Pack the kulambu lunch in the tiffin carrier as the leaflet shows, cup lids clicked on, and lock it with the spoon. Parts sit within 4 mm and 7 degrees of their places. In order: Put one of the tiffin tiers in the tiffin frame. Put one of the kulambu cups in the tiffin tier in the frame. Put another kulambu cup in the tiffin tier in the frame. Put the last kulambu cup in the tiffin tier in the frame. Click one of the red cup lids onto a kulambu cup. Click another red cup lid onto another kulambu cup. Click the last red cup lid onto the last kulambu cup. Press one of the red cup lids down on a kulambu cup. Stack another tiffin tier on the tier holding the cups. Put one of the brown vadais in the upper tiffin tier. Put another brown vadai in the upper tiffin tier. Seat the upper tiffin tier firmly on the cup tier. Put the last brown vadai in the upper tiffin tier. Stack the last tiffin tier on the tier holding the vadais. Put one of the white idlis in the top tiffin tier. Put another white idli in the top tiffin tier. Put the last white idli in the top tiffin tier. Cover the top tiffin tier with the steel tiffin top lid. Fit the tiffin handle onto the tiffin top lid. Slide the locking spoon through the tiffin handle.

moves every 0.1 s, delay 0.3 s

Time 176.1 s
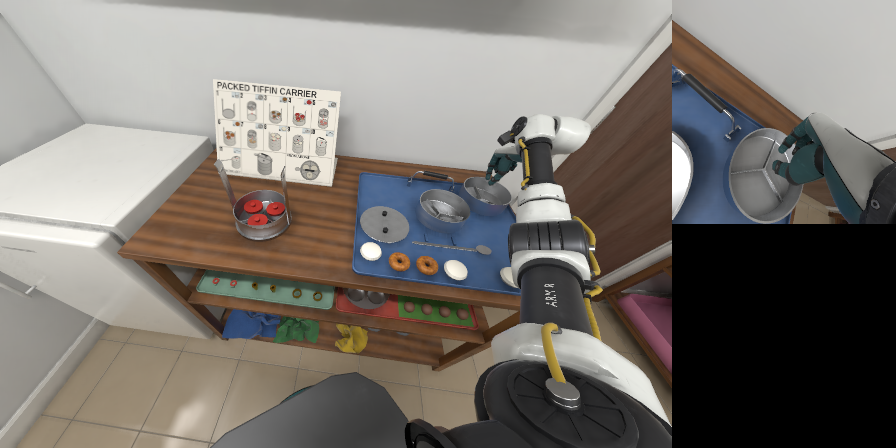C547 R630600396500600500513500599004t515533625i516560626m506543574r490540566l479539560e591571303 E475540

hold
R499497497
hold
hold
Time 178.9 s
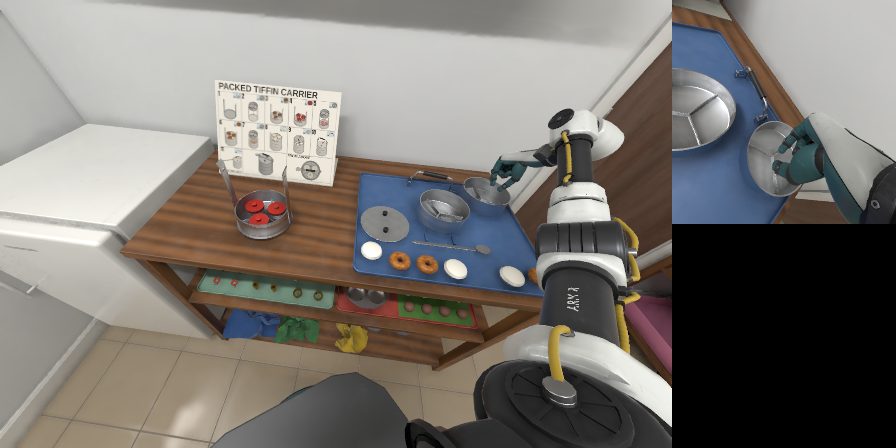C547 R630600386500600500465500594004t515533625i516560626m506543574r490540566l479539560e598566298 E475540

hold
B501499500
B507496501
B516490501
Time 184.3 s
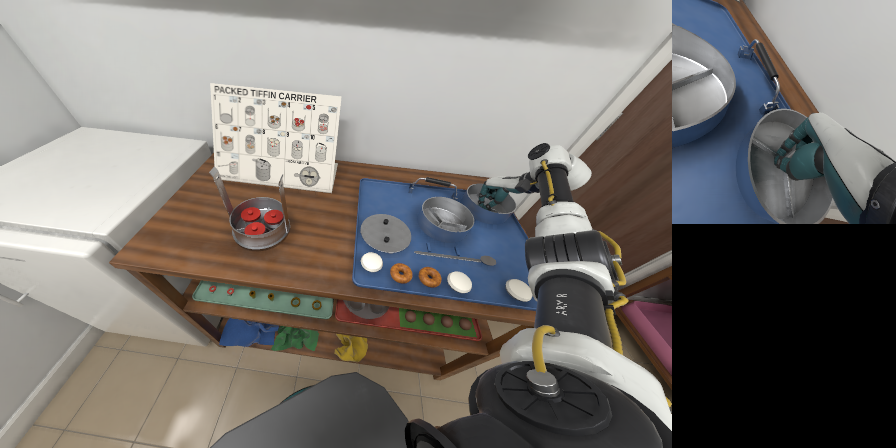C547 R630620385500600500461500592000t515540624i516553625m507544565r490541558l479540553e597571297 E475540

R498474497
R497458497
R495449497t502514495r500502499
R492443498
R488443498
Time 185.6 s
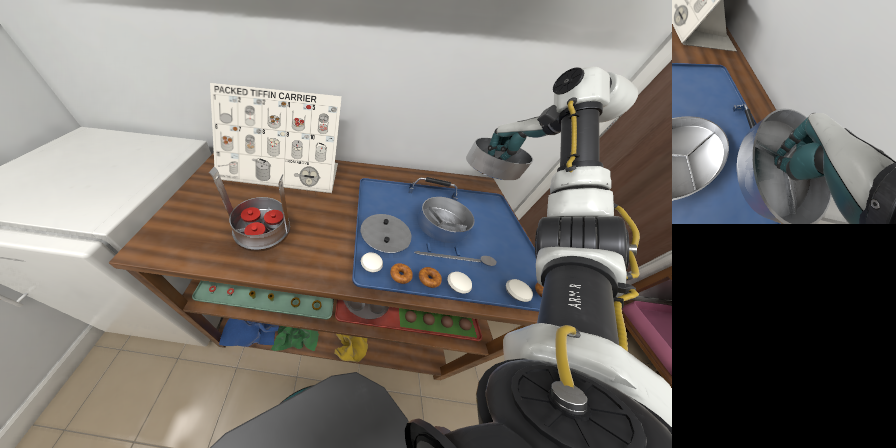C547 R613578387500600500460500592000t515540624i516553625m507545562r490543556l478542551e597564299 E475540

R445517490
R446518490500499501500
R447519489500499501500
R448519489
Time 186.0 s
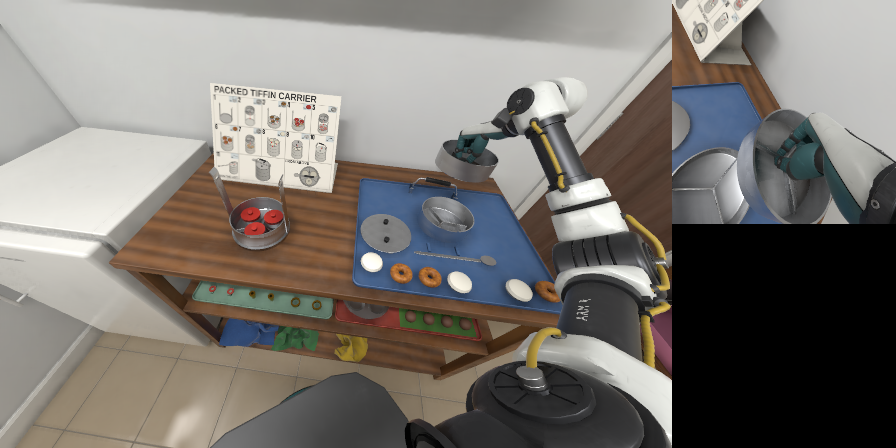C547 R592581385501600500459501591000t515540624i516553625m507545562r490543556l478542551e604566291 E475540

R452518488
R458516489
R468512490
R477508493
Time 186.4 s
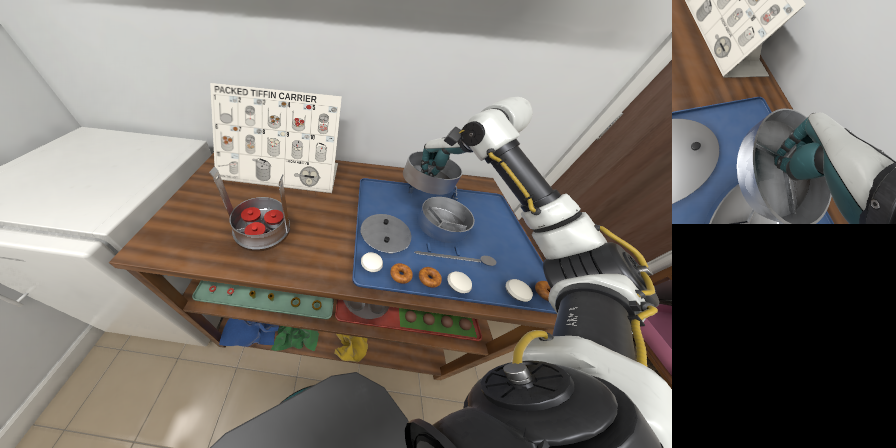C547 R567591381500600500458500591000t515540624i516553625m507545562r490543556l478542551e602574290 E475540

R487504495
Rt503514495
hold
hold
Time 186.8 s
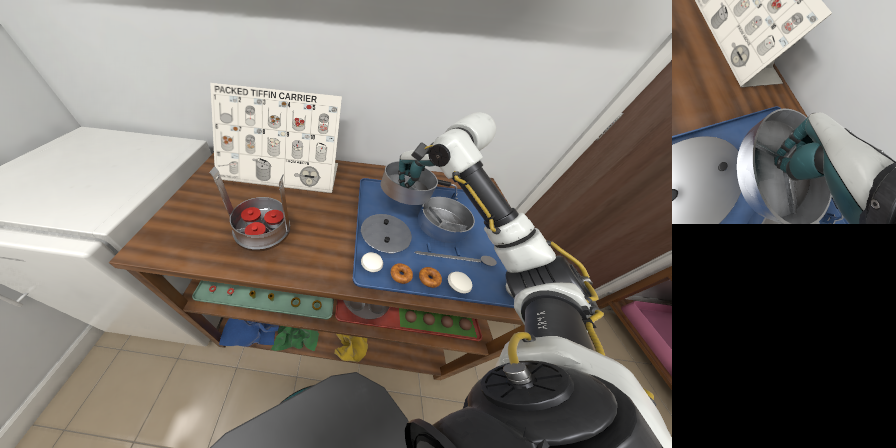C547 R553597378500600500458500591000t515540624i516553625m507545562r490543556l478542551e595586292 E475540

hold
hold
R500498500
R500498501
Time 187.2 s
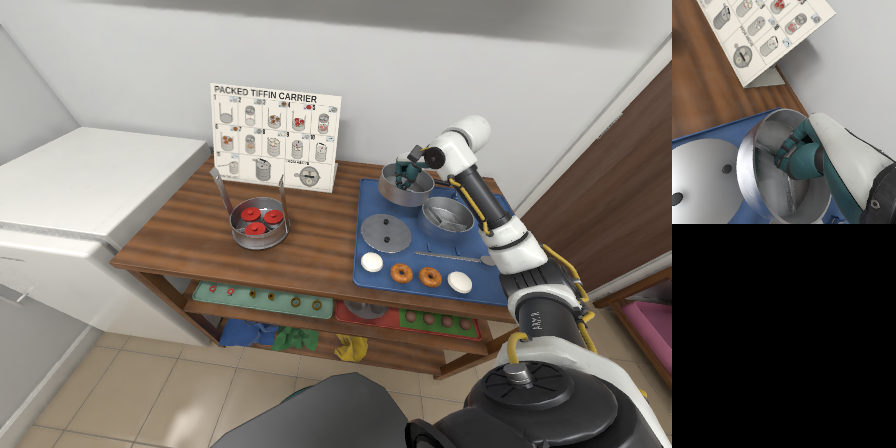C547 R552598378500600500458500591000t515540624i516553625m507545562r490543556l478542551e594587292 E475540

hold
hold
hold
B499502499
B497510497
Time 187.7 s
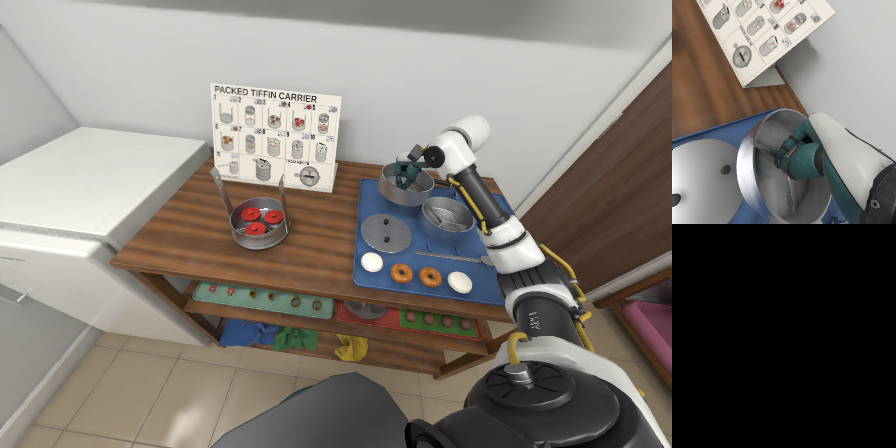C547 R552598378500600500458500591000t515540624i516553625m507545562r490543556l478542551e593587293 E475540

B494522493
B491533489
B488543486
B486551484
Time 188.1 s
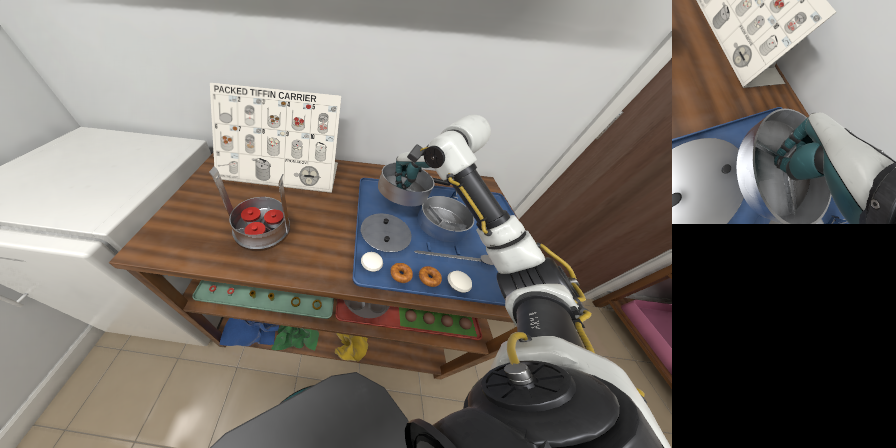C547 R552598378500600499458500591000t515540624i516553625m507545562r490543556l478542551e592587292 E475540

B485556482
B485559481
B485559481
B485556481
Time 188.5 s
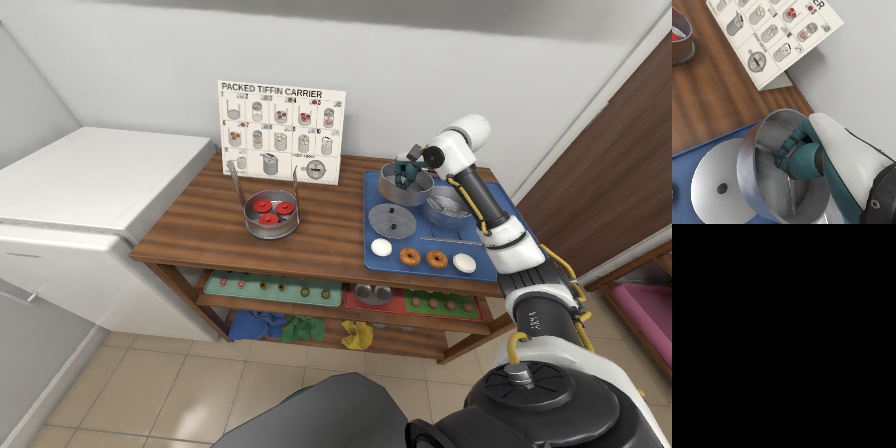C547 R552597378500600500458500591000t515540624i516553625m507545562r490543556l478542551e593587292 E475540

B486551483
B488543486
B491533489
B494522493
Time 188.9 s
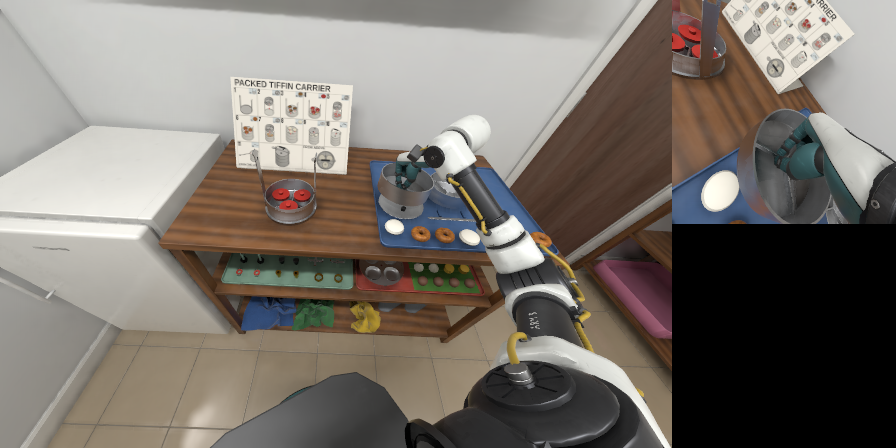C547 R552597378500600500458500591000t515540624i516553625m507545562r490543556l478542551e594588293 E475540

B497511497
hold
hold
hold
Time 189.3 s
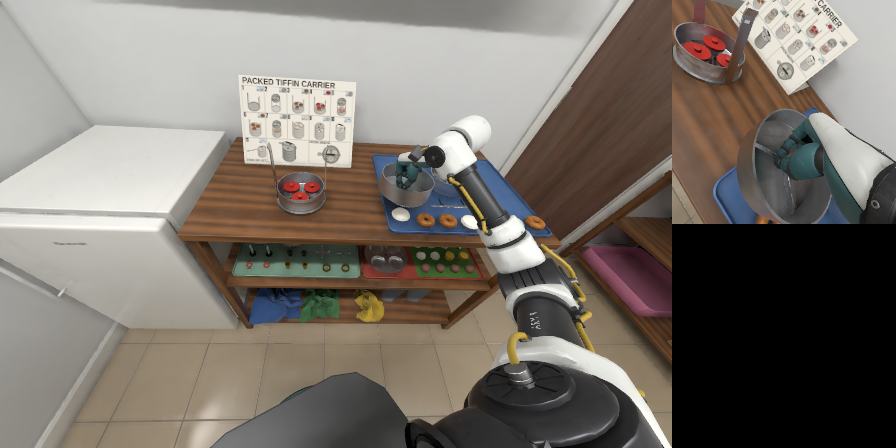C547 R553597379500600500458500591000t515540624i516553625m507545562r490543556l478542551e595587294 E475540

hold
hold
hold
hold
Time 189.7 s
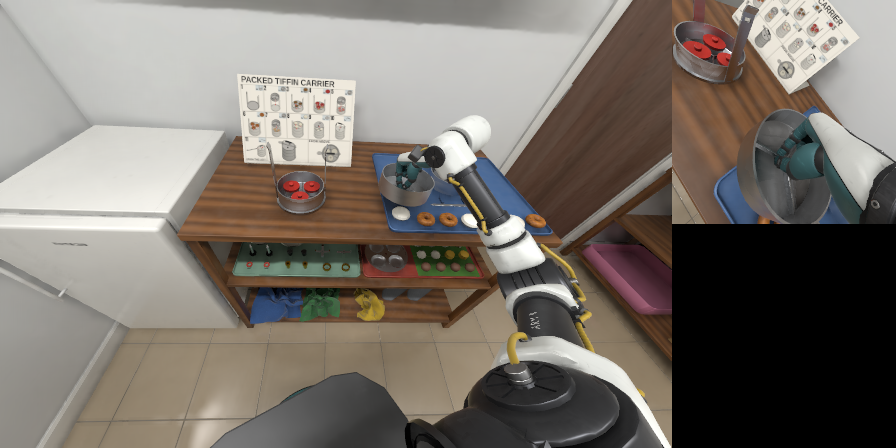C547 R553598378500600499458500591000t515540624i516553625m507545562r490543556l478542551e593587292 E475540

hold
R492494493
R484491487501500500500
R472490480503500501500
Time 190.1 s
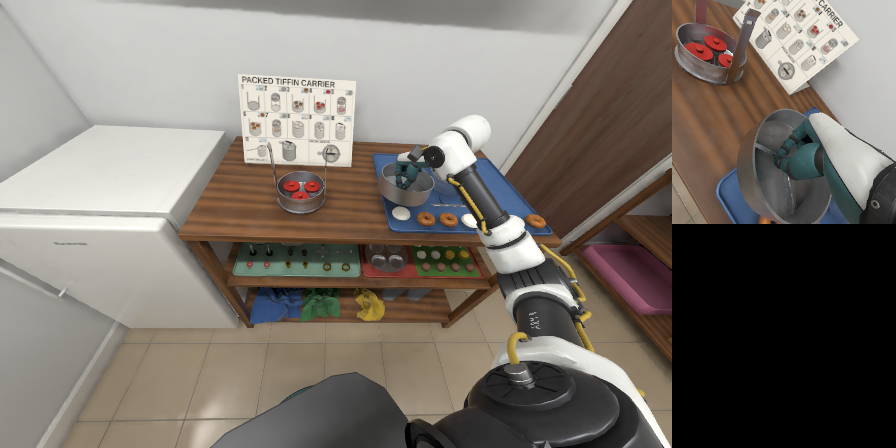C547 R552598378500600500458500591000t515540624i516553625m507545562r490543556l478542551e593587293 E475540

R463493476504499502500
R457496476505499502500
R454498479505499503500
R451498482505499503500
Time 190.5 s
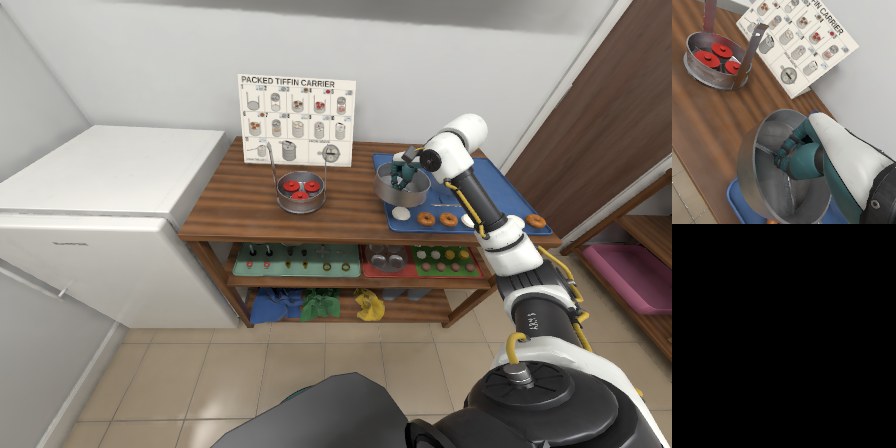C547 R546595374499600501458498591000t515540624i516553625m507545562r490543556l478542551e593589292 E475540

R453498486504500502500
R454499490503500501500
R455500493501499500500
R454500496499499499500
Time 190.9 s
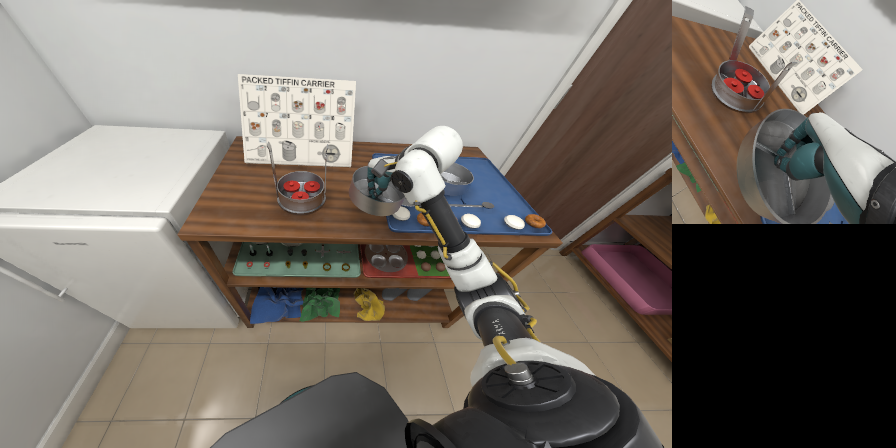C547 R530595367496600508457491590000t515540624i516553625m507545562r490543556l478542551e575605294 E475540

R451500500497499498500
R448501503495499497500
R448501507494499496500
R451500509495499496500
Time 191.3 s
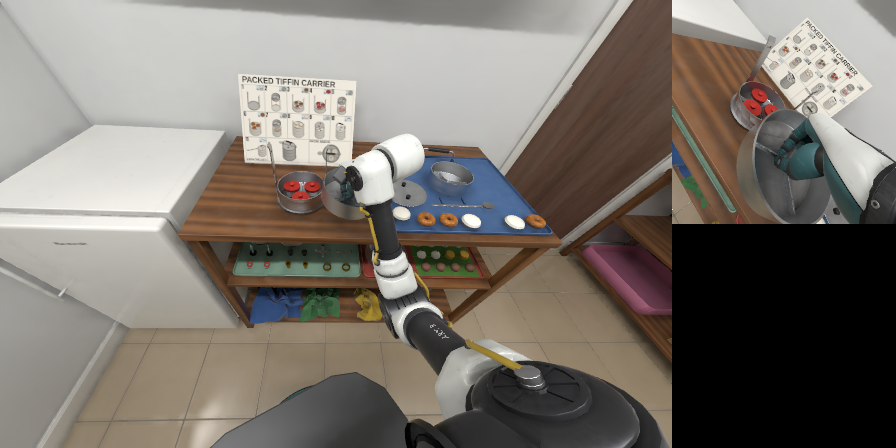C547 R509596363494599511456488589000t515540624i516553625m507545562r490543556l478542551e537615294 E475540

R456500512496499497500
R464501512
R474501511499500499500
R484501508
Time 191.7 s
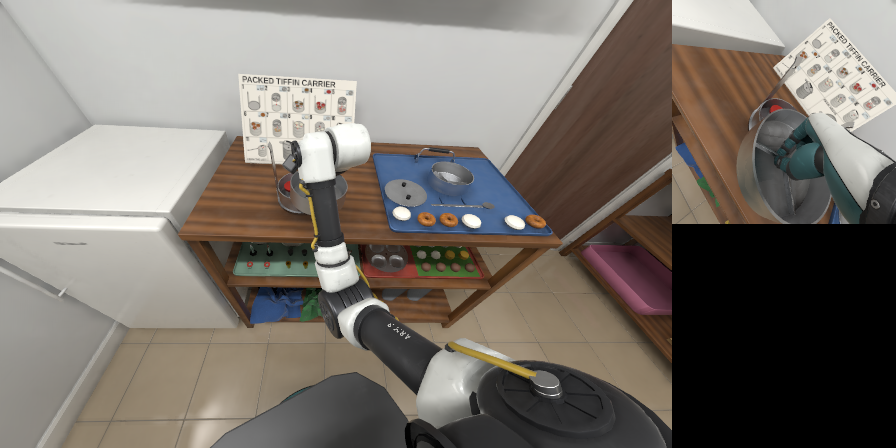C547 R488597366498600502455497589000t515540624i516553625m507545562r490543556l478542551e508608293 E475540

R493499503
hold
Rt504514495
hold
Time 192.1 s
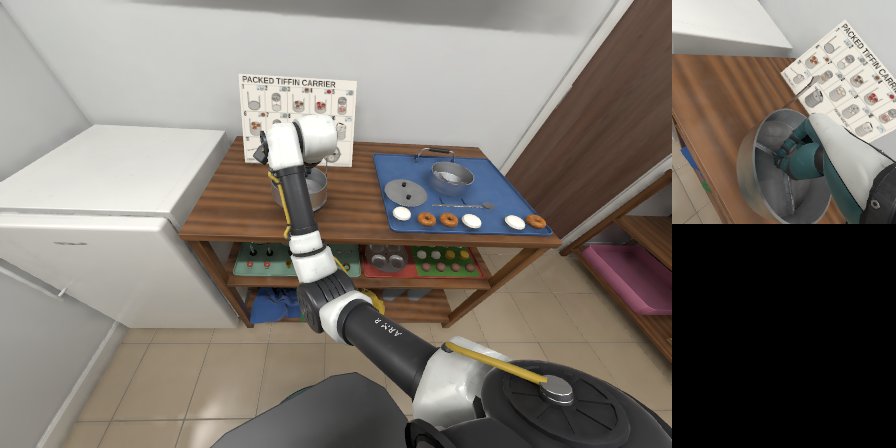C547 R477598371501600499454501589000t515540624i516553625m507545562r490543556l478542551e500602294 E475540

hold
R499503506502500498500
R499507515503501496500
R499509522503501495500
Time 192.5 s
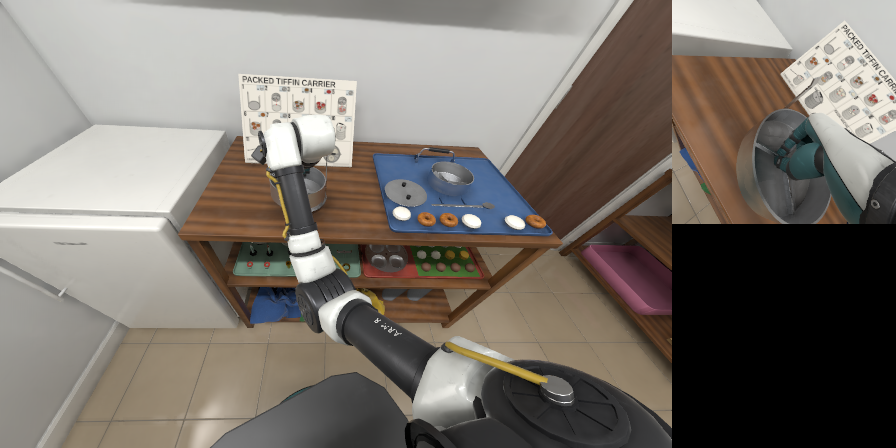C547 R476598371500600500454500589000t516540624i516553625m507545562r490543556l478542551e500602294 E475540

R499509526503501496500
R499507525
R499504523502500499500
R499501519
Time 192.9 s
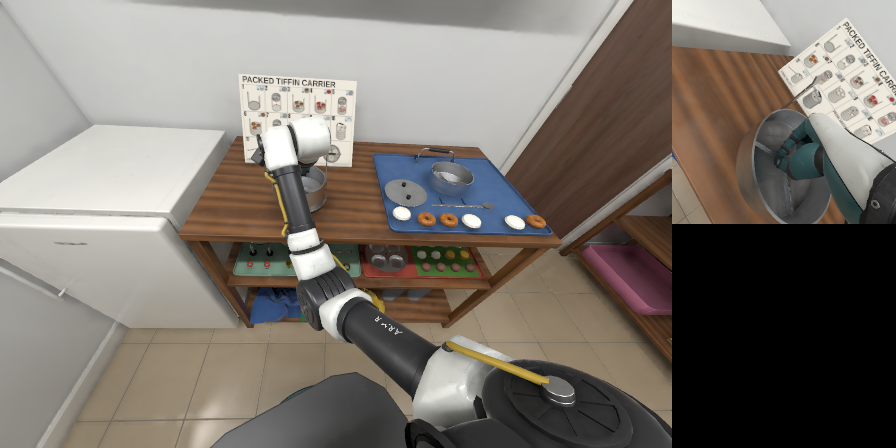C547 R476601377505600502455500589000t516540624i516553625m507545562r490543556l478542551e500601295 E475540

R499499515
R499498511
R499497508
R500498503
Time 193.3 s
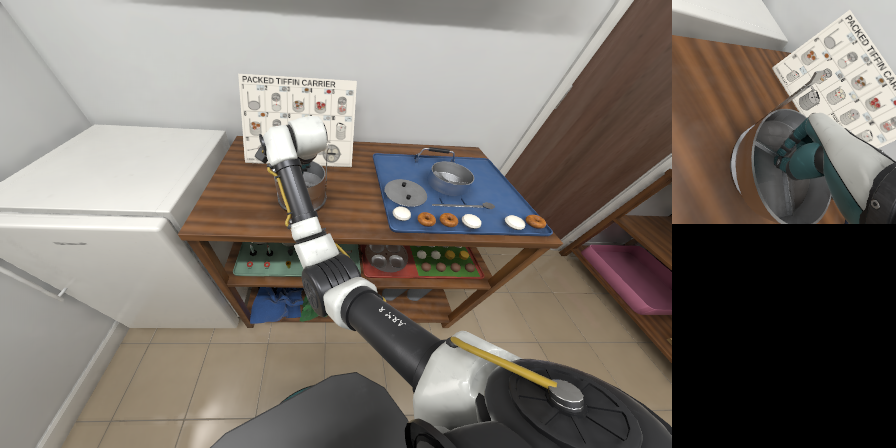C547 R476604387507600504455500589000t516540624i516553625m507545562r490543556l478542551e502597300 E475540

R500499500
R500501499
R499503499
R499503498
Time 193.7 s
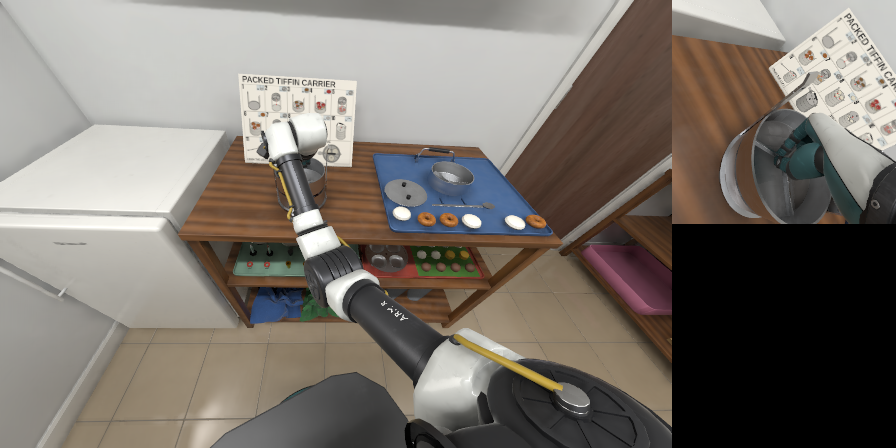C547 R476604391507600504455499589000t516540624i516553625m507545562r490543556l478542551e503595302 E475540

R499503498
hold
hold
hold
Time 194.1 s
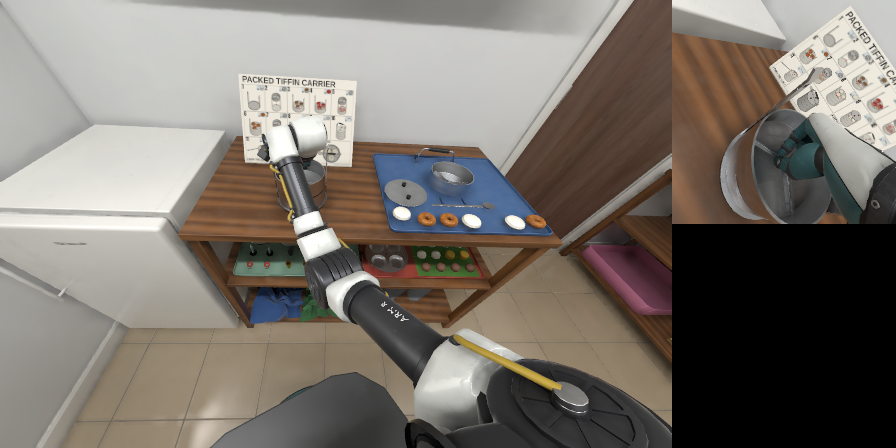C547 R476606392507600504455499589000t516540624i516553625m507545562r490543556l478542551e503596301 E475540

Rt502514495
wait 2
Rt501507498i501494498
Rt501500500i500499500
R500499499500500500500t500498500i500502500
Rt500496500i499504500
Rt500494500i499506500m500500502r500499502l500499501
Rt500493500i499507500m500497504r500496504l501497503
Rt499493500m500499507r500499505l501498505
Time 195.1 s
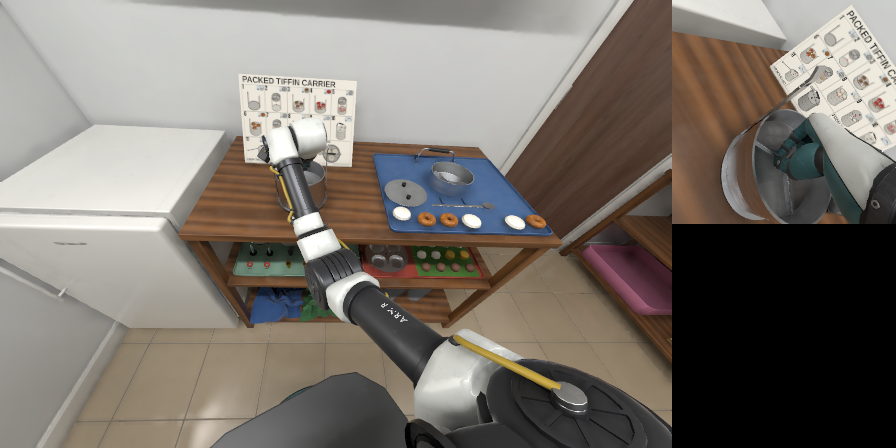C547 R476607392507600505455499589000t516539625i516554626m507545562r490543556l478542551e503596301 E475540

Ri499504500m500500504r500499503
Ri500503500m500500503r500501505l500500502
Rt500498500m499501504l500500502
Rt500503499i500497499m499500505r500499504l500500504
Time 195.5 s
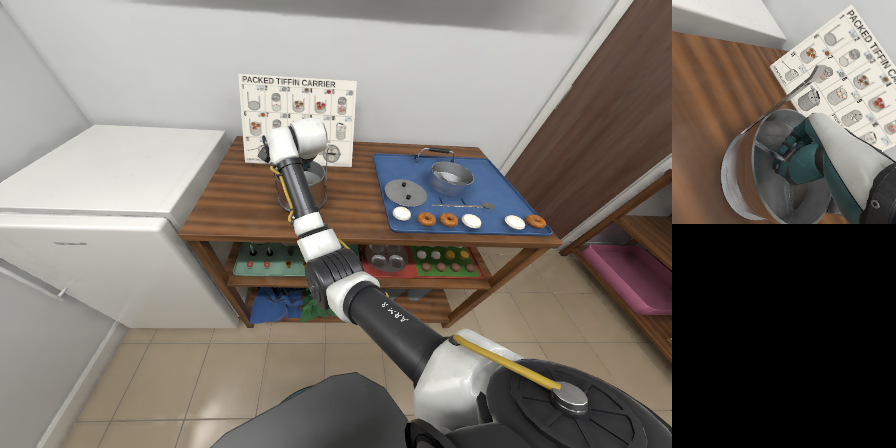C547 R476607392507600504455499589003t515533624i516560625m507543567r490541559l479539554e503596302 E475540

Rt501509498i501491498m500500502r500499501l501500501
Rt501514496i502486496m500500497r500500497l501501498
R500492498t502519494i503483494m500500497r500500497
R500480498m500500497r500500497
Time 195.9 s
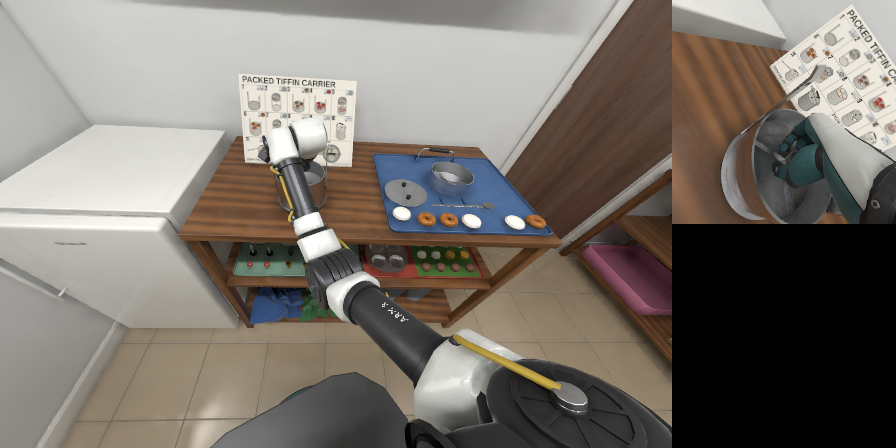C547 R476607392507600504455499589007t515531624i516562625m506544572r490541564l478539558e503596302 E475540

R500465499t501506498i501495498m500499500r500499500
R500453498500499501500t500498500i500501500m500500502r500500502l500499501
R504446498499498501500t500496500i499503500r500500502
R509442499499498501500t500494500i499505500
